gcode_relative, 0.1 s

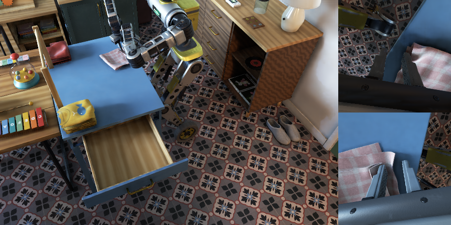R 289 -172 807, -17 -3 -98, -95 -27 18, 28. L 246 -64 809, -16 -5 -99, 95 28 -17, 28. Base. Camera 680 1362 1949, -28 -59 -76, -90 43 0

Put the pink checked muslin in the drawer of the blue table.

T1 G91 G1 X-3.9 Y-1.1 Z0.5
T2 G91 G1 X-4.8 Y-2.3 Z0.8
